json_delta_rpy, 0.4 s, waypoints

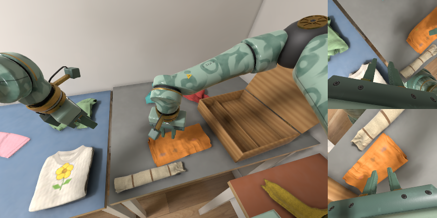R 430 -102 94, 3 -5 -100, 44 90 -3, 26. L 481 146 184, 22 -24 -94, -78 -62 -2, 29. Base. Head -14 46. Camera 173 -20 505, 68 -17 -72, -25 -97 0

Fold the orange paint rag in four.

{"right": {"position": {"x": 9.0, "y": 63.6, "z": -23.0}, "rotation": {"roll": -2.1, "pitch": 4.8, "yaw": 23.7}}, "left": {"position": {"x": -0.3, "y": -0.2, "z": 0.1}, "rotation": {"roll": 0.1, "pitch": -0.2, "yaw": -0.1}}, "base": {"forward": -0.1, "left": 0.1, "turn_left": 0.0}, "head": {"pan": 0.2, "tilt": 0.1}}
